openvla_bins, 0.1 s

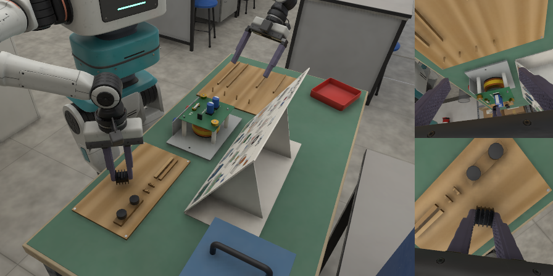R -225 95 864, -5 76 65, -98 9 -18, 31. L 151 -253 1164, -46 88 12, 75 46 -48, 128. Base. Camera 686, 5 -76 -65

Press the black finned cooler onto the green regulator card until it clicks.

139 116 133 127 133 134 43 128 128 128 128 128 128 255 128 128 128
